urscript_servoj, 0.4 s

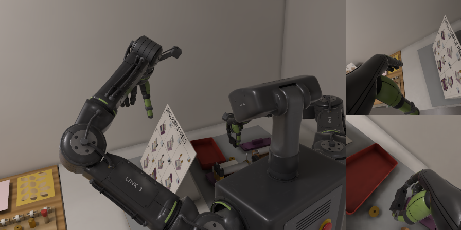R joints 92 60 -102 83 -115 53 -131, 597 -395 95, -1 2 -100, 97 -24 -1, 34, tips 15 14 124, 15 79 125, 7 45 63, -10 42 56, -22 42 51. L joints 134 32 -86 91 96 -97 59, 456 117 470, 0 0 -100, -100 0 0, 96, tips 15 12 123, 21 -106 124, 4 -106 125, -13 -107 122, -28 -104 102. Torso joints 442. Base. Camera -400 550 912, 75 -48 -45, -57 -82 -8
servoj([1.6052, 1.0391, -1.7756, 1.4566, -2.0006, 0.9170, -2.2813]) # right
rq_move(166) # right
set_thumb([0.015, 0.014, 0.124]) # right
set_index([0.015, 0.079, 0.125]) # right
set_middle([0.007, 0.045, 0.063]) # right
set_ring([-0.010, 0.042, 0.056]) # right
set_little([-0.022, 0.042, 0.051]) # right
servoj([2.3391, 0.5668, -1.5064, 1.5884, 1.6759, -1.6980, 1.0313]) # left
rq_move(0) # left
set_thumb([0.015, 0.012, 0.123]) # left
set_index([0.021, -0.106, 0.124]) # left
set_middle([0.004, -0.106, 0.125]) # left
set_ring([-0.013, -0.107, 0.122]) # left
set_little([-0.028, -0.104, 0.102]) # left
set_torso([0.442])
set_base([0.000, 0.000, 0.0000])

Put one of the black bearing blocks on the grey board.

servoj([1.5125, 0.8628, -1.7863, 1.0757, -1.8615, 0.7592, -2.4808]) # right
rq_move(206) # right
set_thumb([0.015, 0.027, 0.122]) # right
set_index([0.016, 0.066, 0.123]) # right
set_ring([-0.010, 0.042, 0.057]) # right
set_little([-0.021, 0.041, 0.051]) # right
servoj([2.3451, 0.5621, -1.5038, 1.5764, 1.6808, -1.7049, 1.0251]) # left
set_torso([0.438])
set_base([0.000, 0.000, -0.0003])
